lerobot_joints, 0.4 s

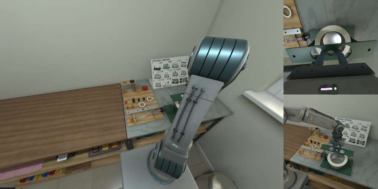R joints 37 16 -11 107 4 58 -48, 378 -325 210, 0 0 -100, -2 -100 0, 41. Torso joints 534. Base. Head -14 46. Camera 1 130 697, 68 -17 -72, -25 -97 0
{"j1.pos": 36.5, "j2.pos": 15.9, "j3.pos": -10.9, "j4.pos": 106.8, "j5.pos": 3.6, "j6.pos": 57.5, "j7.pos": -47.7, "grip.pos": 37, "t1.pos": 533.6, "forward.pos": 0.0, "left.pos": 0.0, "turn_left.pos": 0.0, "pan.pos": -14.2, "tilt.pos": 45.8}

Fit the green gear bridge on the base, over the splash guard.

{"j1.pos": 37.8, "j2.pos": 17.0, "j3.pos": -11.3, "j4.pos": 107.4, "j5.pos": 3.9, "j6.pos": 55.9, "j7.pos": -49.5, "grip.pos": 30, "t1.pos": 533.7, "forward.pos": 0.1, "left.pos": 0.0, "turn_left.pos": 0.0, "pan.pos": -14.2, "tilt.pos": 45.7}
